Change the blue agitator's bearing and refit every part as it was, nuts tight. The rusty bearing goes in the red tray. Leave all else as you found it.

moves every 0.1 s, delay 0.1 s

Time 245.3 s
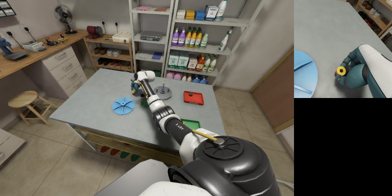C547 R473643405475596484445500584007t515531624i516564625m506544573r490540565l479539559e520602316 E467545

Rt501511497m500500497r500500497l501500497
Rm500500497r500500497
R500494499m500500497r500500497l500500498
R501486499m500500497r500500497l500500498
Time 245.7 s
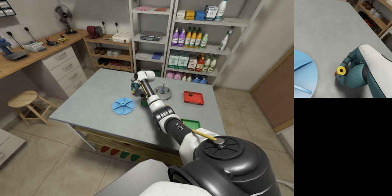C547 R473643405475596484445500584007t515532624i516564625m506544569r491540561l480539555e520602316 E467545

R507476499
R519468500m500500497r500501498l500501498
R530464500
R538462501m500500497r499501498
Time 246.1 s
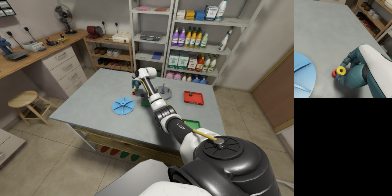C547 R477635405475596484446500584007t515532624i516564625m506544566r491540558l479539553e524602317 E467545

R540463501
R541464501t502511497m500501498r499501499l500501499
R543466501
R546470501
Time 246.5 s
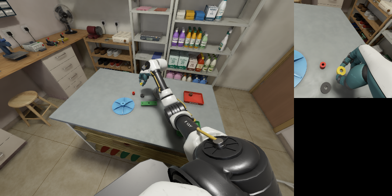C547 R492621406475596484446500584007t515532624i516564625m507544563r490541557l479540552e536599320 E467545

R549476502r500502499l500501499
R551484502
R552491502
R551495501
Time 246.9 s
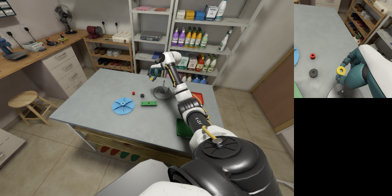C547 R512612408476596484445500584007t515532624i516564625m506545563r490543556l478542551e552593322 E467545

R546497501
R535498500
R522498500
R510498499
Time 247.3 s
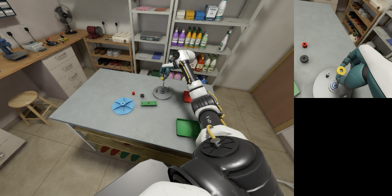C547 R530611409475596484445500584007t515532624i516564625m506545563r490543556l478542550e565587320 E467545

hold
hold
R500502498
R500505497
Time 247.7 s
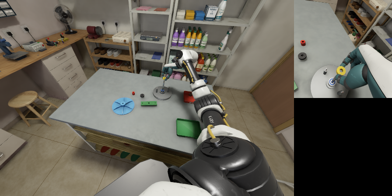C547 R533611409475596484445500584007t515532624i516564625m506545563r490543556l478542550e567586320 E467545

R501508496
R500510497
R500514498
R499518499
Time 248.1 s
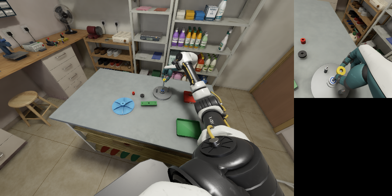C547 R533614408475596484445500584007t515532624i516564625m506545563r490543556l478542550e568588319 E467545

R500522498
R500524498
R500528498
R499531499
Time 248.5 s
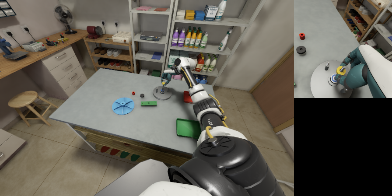C547 R533624408475596484445500584007t515532624i516564625m506545563r490543556l478542550e567591318 E467545

R499530499
R500525498
R500518498
R500511498
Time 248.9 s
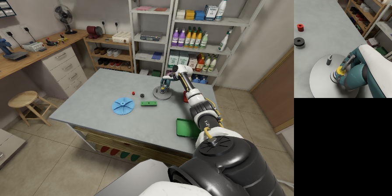C547 R533636408475595484445500584007t516532624i516564625m506545563r490543556l478542550e564594317 E467545

hold
hold
R499500498500499500500t500509498i501491498
Rt500503499i500497499
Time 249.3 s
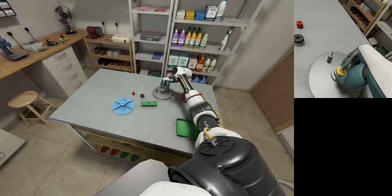C547 R533639409475596484445500584007t516532624i516564625m506545563r490543556l478542550e563595317 E467545

R500499498t500499500i500501500
R500498498500501499500t500497500i500503500
R499496498t500495500i500505500
R499493498t500486500i500514500m500499505r500498504l500498504
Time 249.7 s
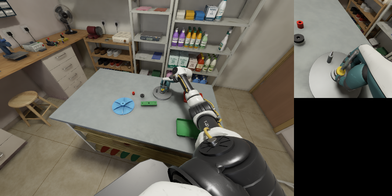C547 R533639409475596484445500584010t516530624i516565625m506545563r490543556l478542550e563595317 E467545

R500484498t500488500m500499506r500499504l500499503
R500474498t499492500i499506500m500501507r500498507l501498506
R500459498m500500506r500500504l501499502
R499448498m500500505r500500504l500500502
